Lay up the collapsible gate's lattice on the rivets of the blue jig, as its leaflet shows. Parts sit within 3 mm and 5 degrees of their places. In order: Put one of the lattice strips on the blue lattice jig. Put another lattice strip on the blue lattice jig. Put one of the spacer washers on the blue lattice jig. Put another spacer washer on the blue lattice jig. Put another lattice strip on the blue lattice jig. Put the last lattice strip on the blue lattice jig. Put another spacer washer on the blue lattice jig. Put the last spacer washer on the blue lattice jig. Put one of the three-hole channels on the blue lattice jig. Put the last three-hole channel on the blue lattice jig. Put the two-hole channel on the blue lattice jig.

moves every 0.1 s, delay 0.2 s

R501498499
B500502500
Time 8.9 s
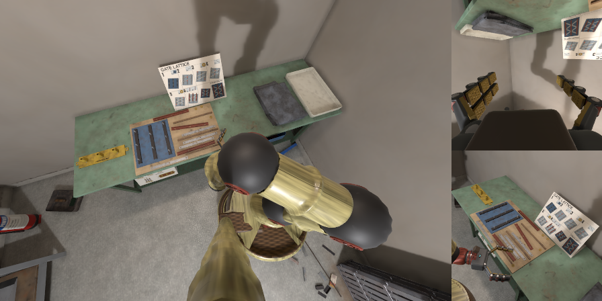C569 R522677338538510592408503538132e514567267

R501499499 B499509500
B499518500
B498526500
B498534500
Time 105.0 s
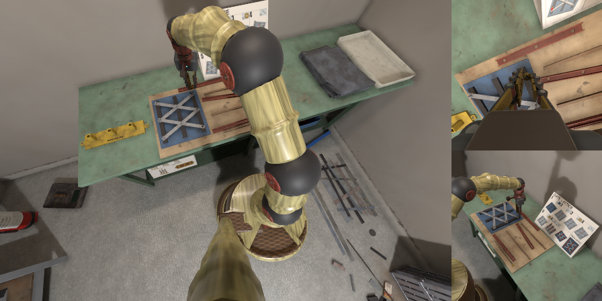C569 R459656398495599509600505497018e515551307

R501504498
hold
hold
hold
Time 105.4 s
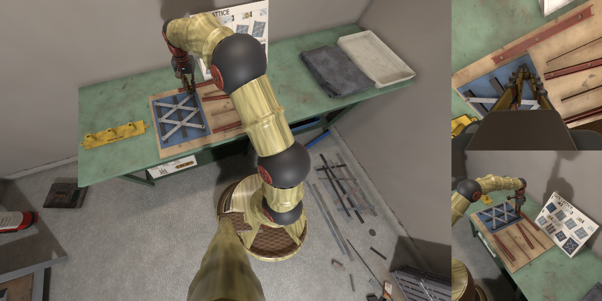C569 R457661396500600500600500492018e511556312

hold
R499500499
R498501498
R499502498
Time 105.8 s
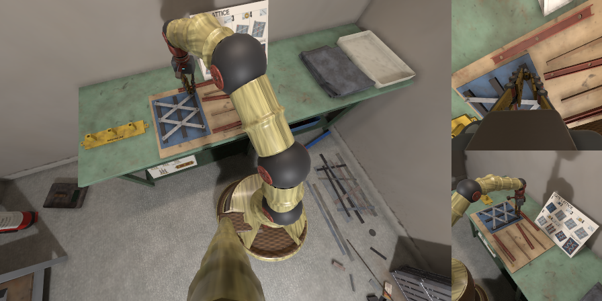C569 R457661396500600501600500492018e511556312

R500502499
R501503499
R501503499
R501503499
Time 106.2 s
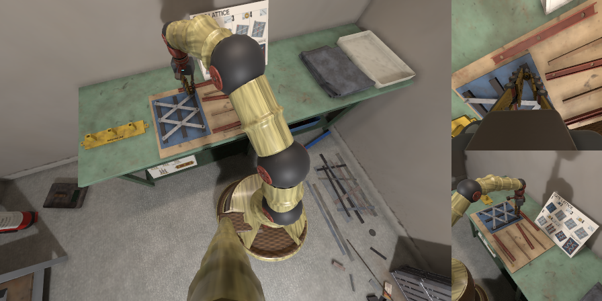C569 R456663396500600501600500492018e511557312

R501503499
R501503499
R501503499
R501503499
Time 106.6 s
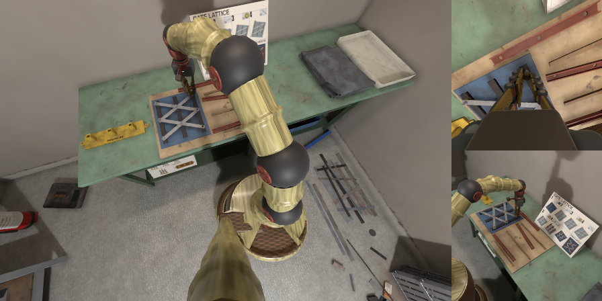C569 R456665396500600501600500492018e510557313

R501502499
R501501499
hold
hold
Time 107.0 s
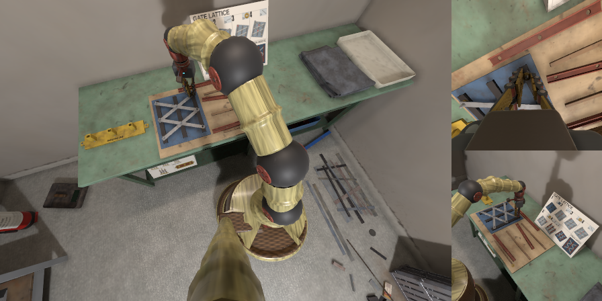C569 R456667396500600501600500492018e510558313

hold
R501498499499500500513
hold
hold
hold
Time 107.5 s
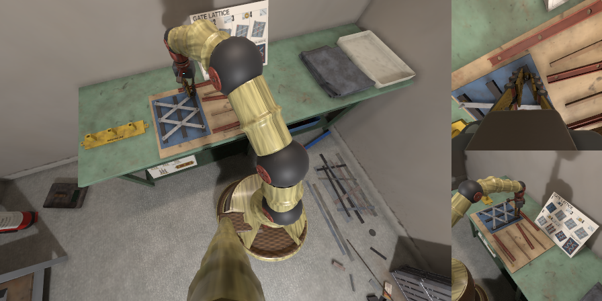C569 R456667396500600500600500492018e510558313

hold
hold
hold
hold
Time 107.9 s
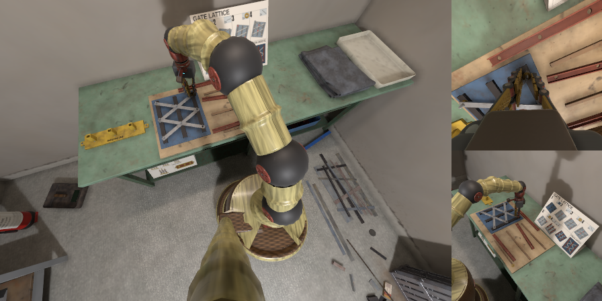C569 R456667396500600500600500492026e510558314

R501496499
R501486499
R502475499501501501500
R505469498506505504500
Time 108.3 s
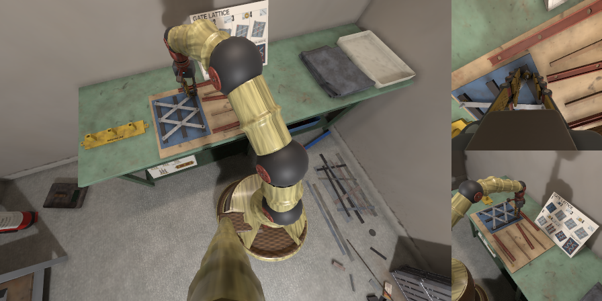C569 R456666396500600500600500492031e510558314

R509470496510510507500
R516474493511512509500
R523481491511512509500
R527488490511512509500
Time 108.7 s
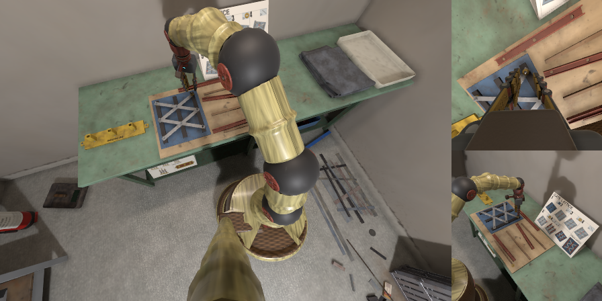C569 R459655395494599510598508482031e515551306

R527492490511513510500
R528495489511513510500
R530496488511512510500
R532497487510513510500
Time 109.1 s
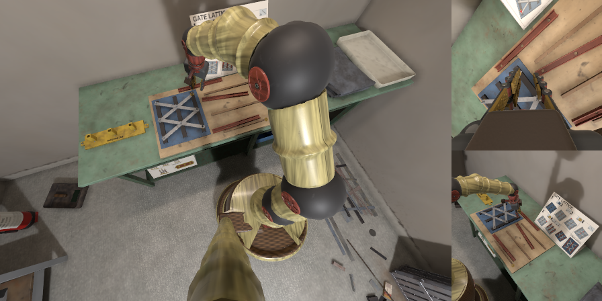C569 R469651392484595528591526467031e527541292

R535497487508514509500
R539498485503516508500
R543498484499517507500
R545499483497518505500
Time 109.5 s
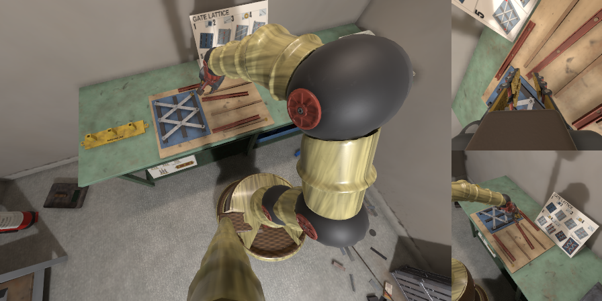C569 R483651387478587544578543455031e537536278

R545499482496518504500
R545499482496518504500
R546498483496518505500
R546498483496519504500
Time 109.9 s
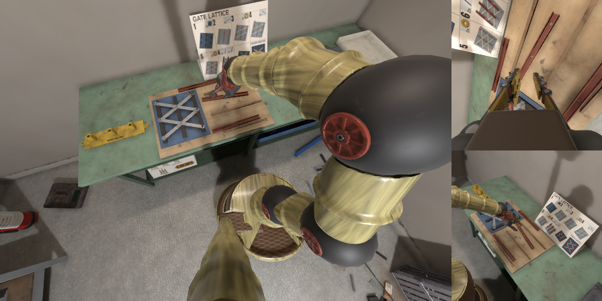C569 R501651380482587546560547435031e544533267

R546498483496519504500
R546499482496519504500
R546499483496519503500
R543499484493518502500
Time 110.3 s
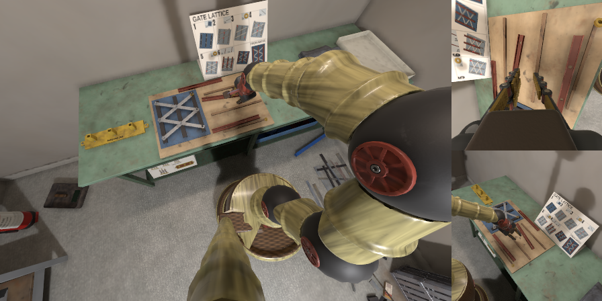C569 R520651373488588545536547419031e548532258

R540499485490516501500
R537500486487515500500
R534501487486514500500
R532503487485514500500
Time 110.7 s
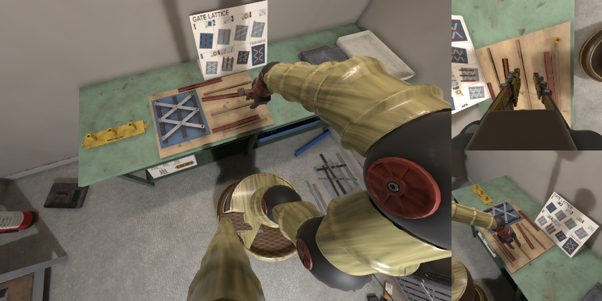C569 R537651367495592538513538409031e550531252

R532507487485514500500
R530512488486514500500
R527516489487514500500
R520518491488512500500
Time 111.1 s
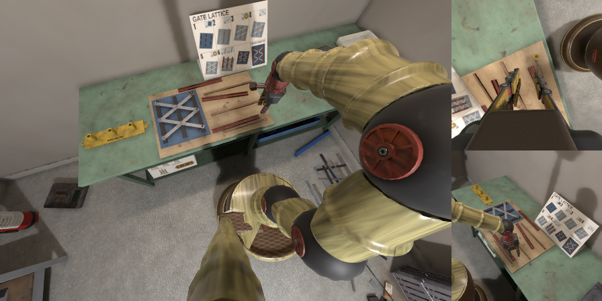C569 R550654361499598519493519402031e550530258

R513519494490510501500
R506515497493508500500
R503511498496505500500
R501504499498502500500
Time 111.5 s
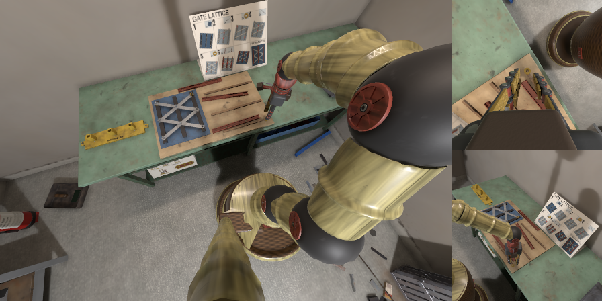C569 R557662358499600503476503403031e551532269

hold
R500499499
hold
hold
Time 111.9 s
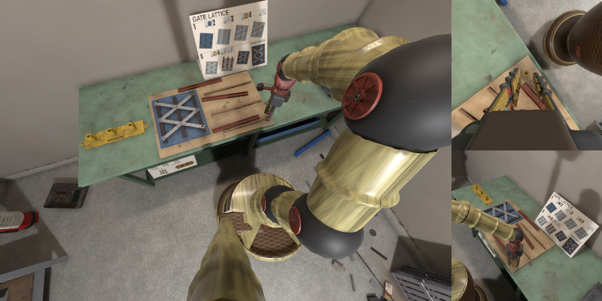C569 R557664358500600500473500404031e552533273

hold
R500504501
R499510502
R499513501
R500512499
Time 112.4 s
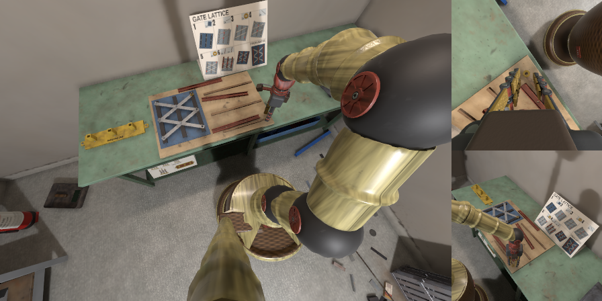C569 R557666358500600500473500404031e552533274

R501509498
R501506499
hold
R500500500
